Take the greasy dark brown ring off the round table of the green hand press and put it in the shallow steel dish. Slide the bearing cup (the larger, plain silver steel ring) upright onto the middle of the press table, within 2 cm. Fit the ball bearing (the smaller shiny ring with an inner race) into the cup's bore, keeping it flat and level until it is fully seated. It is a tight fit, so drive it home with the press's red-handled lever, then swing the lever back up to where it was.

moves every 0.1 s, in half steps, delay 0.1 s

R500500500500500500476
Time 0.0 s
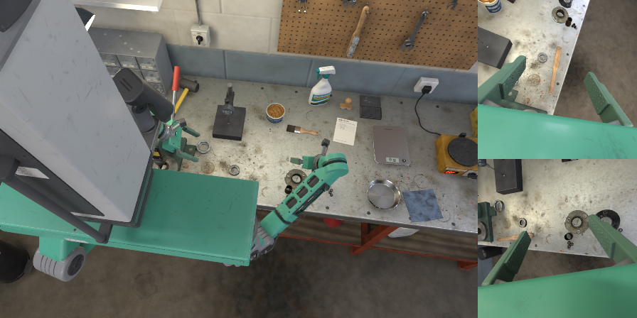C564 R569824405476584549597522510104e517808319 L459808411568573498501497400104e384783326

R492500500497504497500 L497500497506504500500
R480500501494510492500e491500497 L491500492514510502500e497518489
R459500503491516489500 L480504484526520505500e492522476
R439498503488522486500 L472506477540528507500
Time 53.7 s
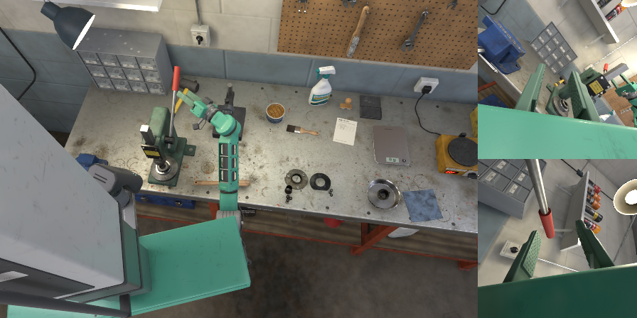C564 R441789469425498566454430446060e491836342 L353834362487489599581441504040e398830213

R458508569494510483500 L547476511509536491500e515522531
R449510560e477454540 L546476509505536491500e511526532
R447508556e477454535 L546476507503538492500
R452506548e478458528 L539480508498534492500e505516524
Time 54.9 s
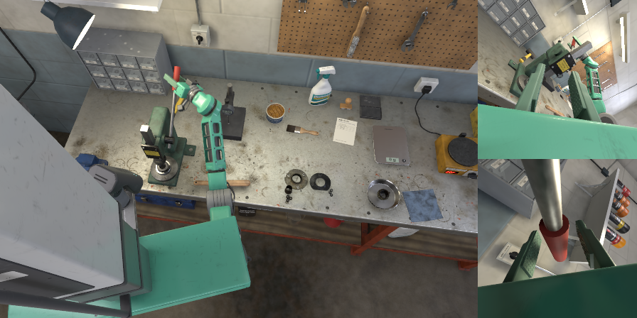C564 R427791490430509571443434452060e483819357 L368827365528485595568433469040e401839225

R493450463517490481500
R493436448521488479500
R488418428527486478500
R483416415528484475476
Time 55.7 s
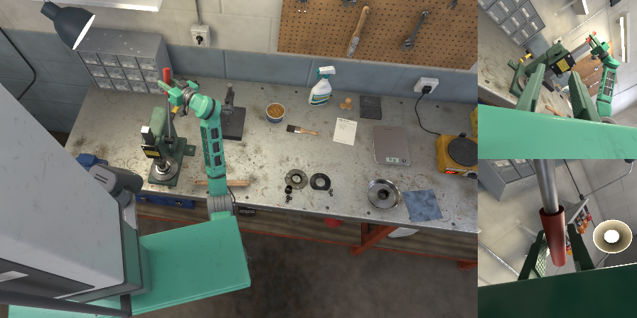C564 R425767463423511562437473427033e483821354 L368827366528484595568433469040e401839225

R472458387529480477500 L509496500497508499500
R470464388530480479500 L521492501495520498500
R470470388532482478500 L529486504490528498500
R472478387533482480497 L533484504488532497500
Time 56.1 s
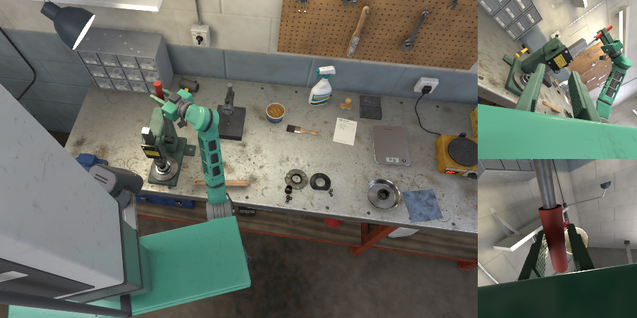C564 R421759442418512556443498418033e483825349 L372826366536486592564432465040e400840227

R474486386533482480500 L535484503485534496500
R474496386533482480500 L535488503483534497500
R477506391534482479500 L535488503481532498500
R479514392534482479500 L534488501479532499500
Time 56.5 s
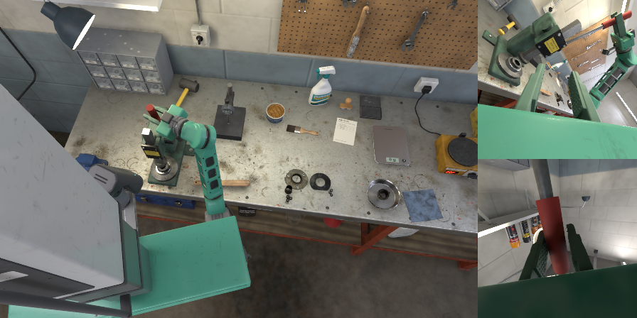C564 R417758420414512550454524415031e481830341 L379823367556495583553426459040e395844236

R480522394535484481500 L531490500475530499500
R481530396533484482500 L529490500475528499500
R481540400533484482500 L530490499474528501500
R484544406534484484497 L530490499472526502500
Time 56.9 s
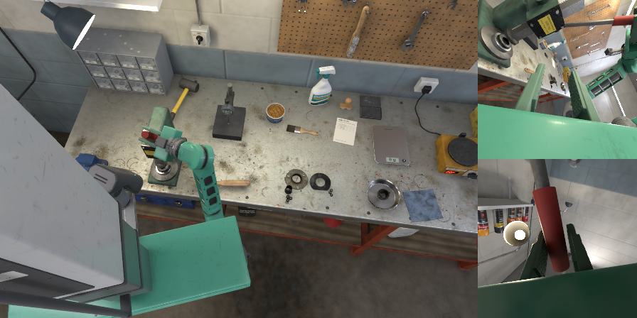C564 R414762402411512545466547419031e481838331 L385821367570505571545420461040e388847246

R484550412534484484500 L529490500471524500500
R485556414534484484500 L526490499471522500500
R486562420534484484500 L526492499470522501500
R488568424535486485500 L526490499468520502500
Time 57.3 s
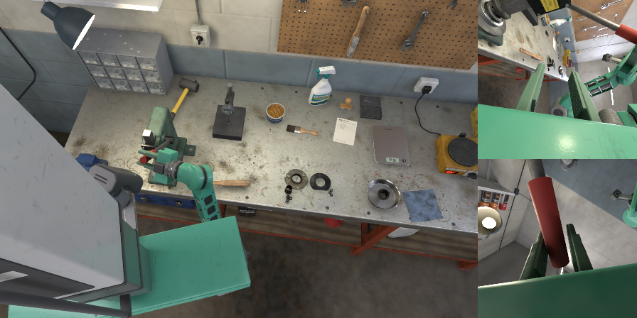C564 R411772384409513538480569430030e484846315 L391819367581518555539413470040e380848257

R489572430535486485500e535522388 L526492499467518500500
R489574436535486485500e544506379 L523494498467516500500e475500554
R490580443536486487500e551490376 L523494498464514499500e478500555
R491586449536486487500 L525496497464512499500
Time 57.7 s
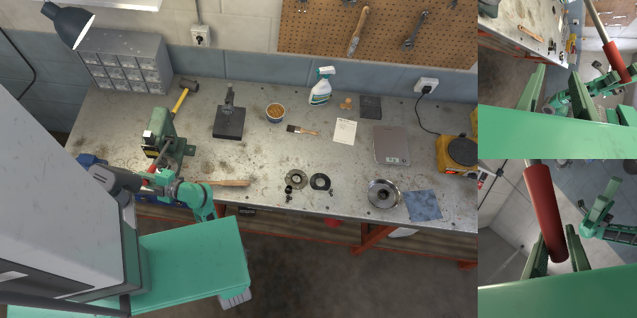C564 R409786369407514533494586449028e491850293 L396817366588529538537408486040e375847269

R492590455536486487500 L534498497467514496500
R493592463535486490472 L544500499474514492500
R496590473533486491500 L559500503484516485500
R499584479531488492500 L566502504495516480500
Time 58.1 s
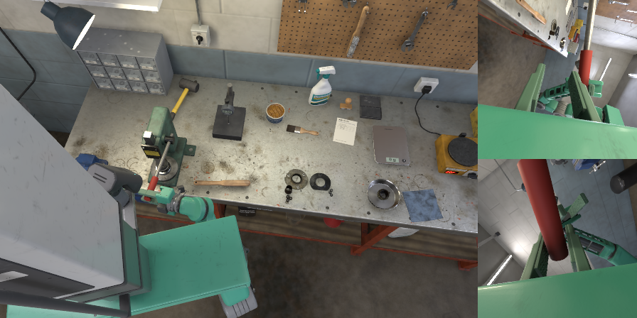C564 R407806359405514526507597475028e501848272 L404816366592533520533406505040e372846277

R498566487525490492500 L557504504498512483500
R499546494515494495500 L538502501500508487500
R499522498 L519500502
R500510500
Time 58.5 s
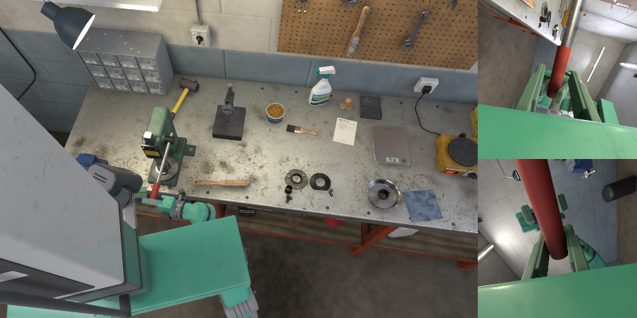C564 R407818357404514523512599491026e504847264 L415817367597523512523403504040e373847278

R500502500499500498500
hold
L500500500
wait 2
R500512500504498498500 L516512501504500500500
